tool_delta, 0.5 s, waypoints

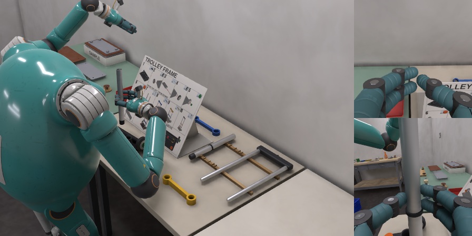R -227 857 1589, -65 5 76, 76 7 65, 16, tips 0 -16 145, 12 17 146, -12 17 146. L -199 684 1877, 65 63 42, 55 -1 -84, 0, tips 0 14 144, 12 -1 145, -12 -1 145. Base. Camera 1823, 0 52 86, 100 1 0

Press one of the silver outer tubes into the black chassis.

R495488531507506490485t500519491i500485494m500485494 Lt500495499i500504499m500504499
